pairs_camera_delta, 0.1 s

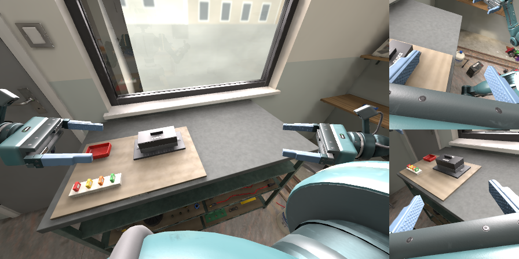R 276 27 385, -85 -8 52, 46 -59 66, 110. L -254 28 323, 89 7 45, 34 57 -75, 110. Base. Camera 506, 0 -78 -62

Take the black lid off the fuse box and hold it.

R: position x=-1 y=+0 z=-1 rotation rx=+0.0 ry=+0.0 rz=+0.0 | L: position x=-1 y=+0 z=+0 rotation rx=+0.0 ry=+0.0 rz=+0.0 | base forward=+1 left=-20 turn_left=+0.0
